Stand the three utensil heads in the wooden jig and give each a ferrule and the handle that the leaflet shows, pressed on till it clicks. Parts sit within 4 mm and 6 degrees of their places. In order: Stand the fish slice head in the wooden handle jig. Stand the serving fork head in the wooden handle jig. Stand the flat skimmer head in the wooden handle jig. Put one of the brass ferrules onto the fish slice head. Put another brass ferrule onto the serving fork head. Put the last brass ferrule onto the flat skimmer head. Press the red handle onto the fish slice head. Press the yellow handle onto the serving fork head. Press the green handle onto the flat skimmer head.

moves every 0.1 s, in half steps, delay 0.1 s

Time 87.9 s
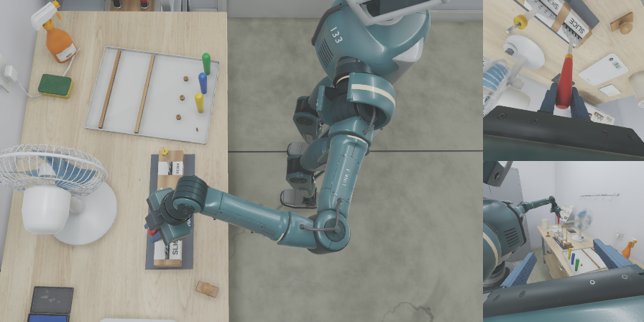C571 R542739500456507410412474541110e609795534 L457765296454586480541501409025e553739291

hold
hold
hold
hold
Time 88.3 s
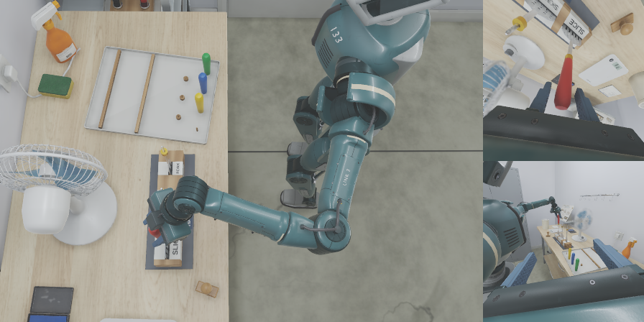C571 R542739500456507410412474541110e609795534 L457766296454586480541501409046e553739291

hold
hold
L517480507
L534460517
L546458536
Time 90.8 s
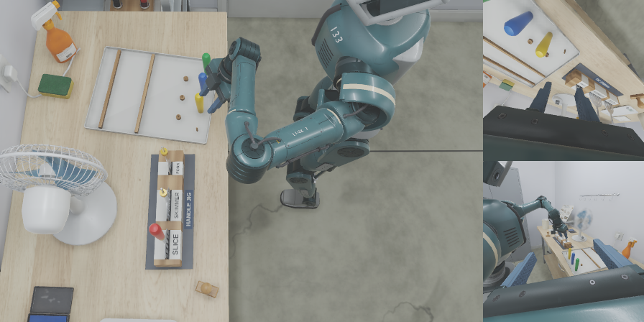C571 R542739500456507410412474541110e609795534 L487789392455587480541500409046e512723327

L501562574
L496560561
L494556545500502500500
L495534524
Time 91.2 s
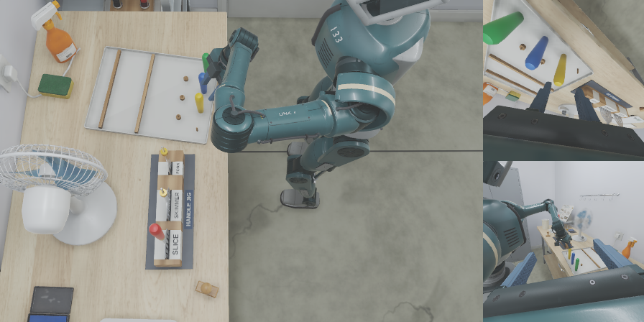C571 R542739500456507410412474541110e609795534 L487802407455587480540500409046e503728346

hold
hold
hold
L477526488
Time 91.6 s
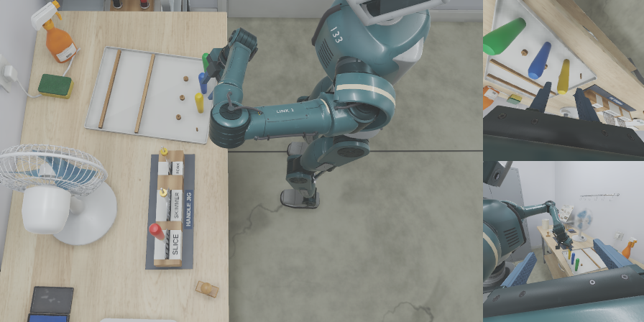C571 R543739500456507410412474541110e609795534 L486805409454587480540500408046e502731350

L455552477
L459554478
L473542486
L486522495
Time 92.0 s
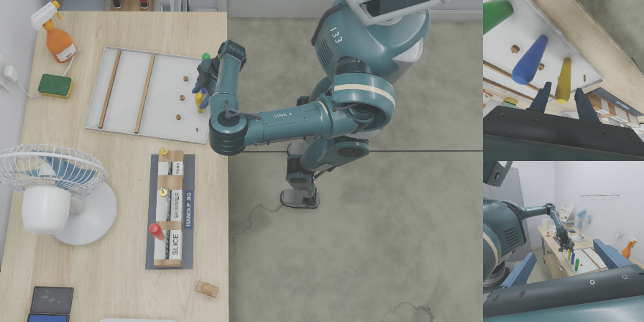C571 R542739500456507410412474541110e609795534 L479815405455587480540500408046e501736347

hold
L502500501
hold
L500500500500500500460
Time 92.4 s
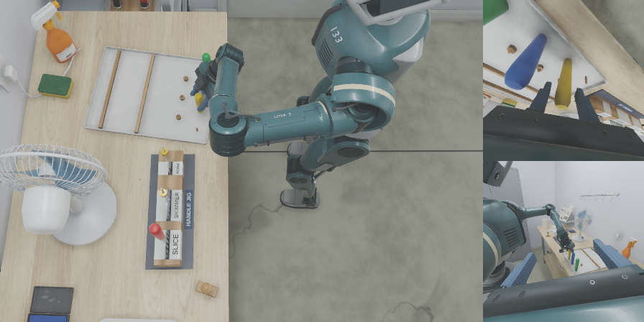C571 R542739500456507410412474541110e609795534 L478817405454587480540500408046e501737347

L500500500500500500460
L500500500500500500460
hold
hold
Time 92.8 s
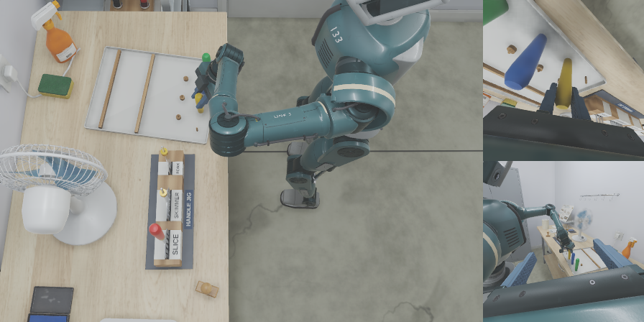C571 R542739500456507410412474541110e609795534 L478817405454587480540500408026e501737347

hold
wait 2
L500472500
L500442497
L496426485
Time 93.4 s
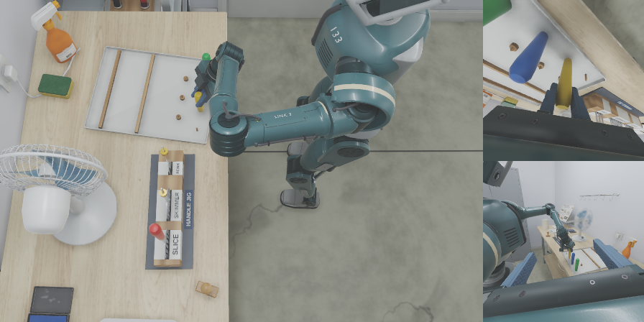C571 R542739500456507410412474541110e609795534 L478812405454587480539500408025e502736347

L491422471
L484420457
L481418447
L479418443
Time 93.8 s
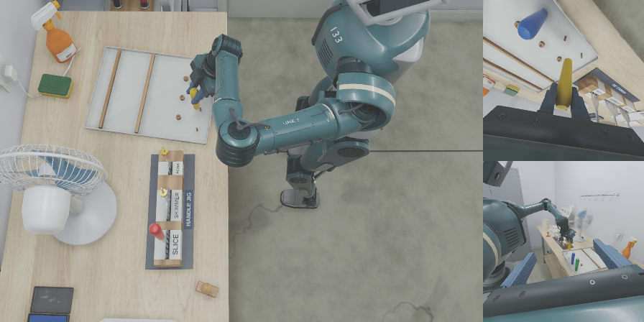C571 R542739500456507410412474541110e609795534 L475795397454587480540500408025e506727338

L478420442499500502500e540466445
L477422444e540470448
L475422442e539478452
L474422440500500500500e540484455
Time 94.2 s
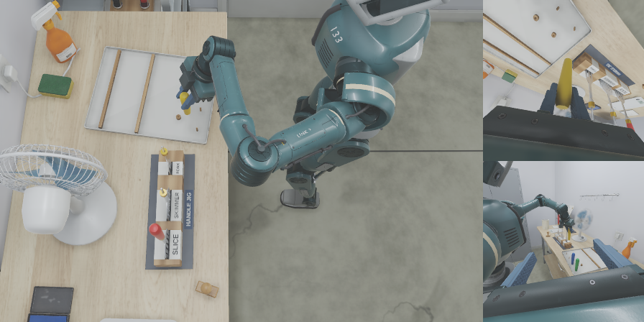C571 R543739500456507410412474541110e609795534 L470777385454586480539500408025e514720325

L476424438e538486461
L475426435
L475430432
L473434429
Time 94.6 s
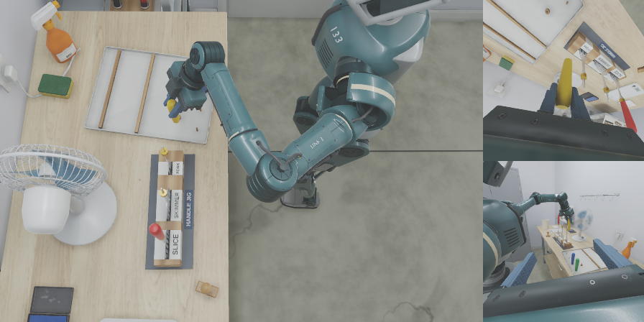C571 R543739500456507410412474541110e609795534 L464760371454587481539500408025e523717316

L472442426
L475462428500502500500
L480482439
L487506463
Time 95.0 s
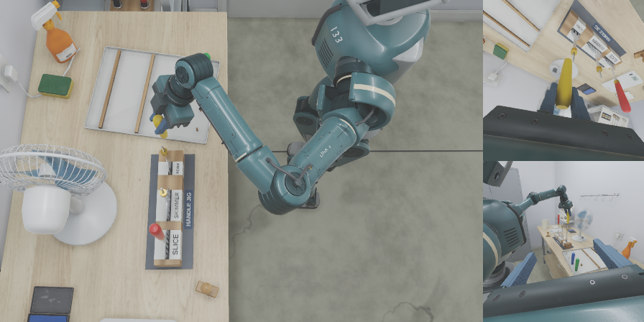C571 R543739500456507410412474541110e609795534 L458750355454587481538500408025e529718309

L495522489
L500518500
hold
hold
